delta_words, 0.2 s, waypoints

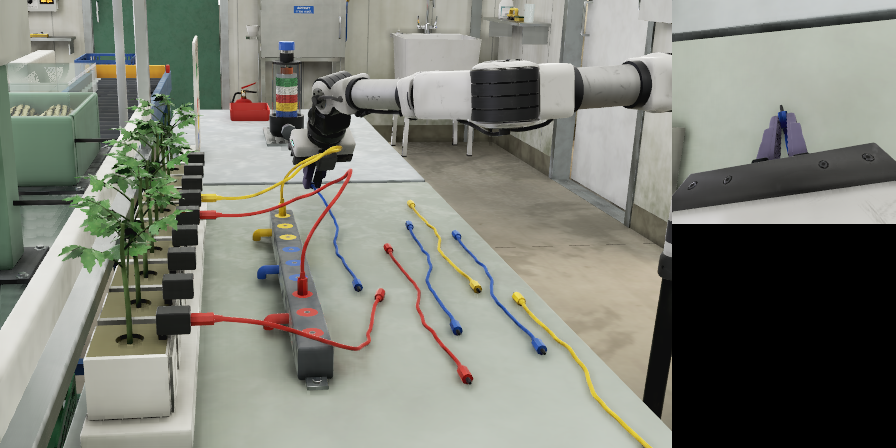R -39 377 1538, -19 82 54, 94 0 33, 10. Base. Camera 432, 0 29 96, 100 -2 0

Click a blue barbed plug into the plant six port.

R left 1 up 14 away 35 ccw 3 close 10
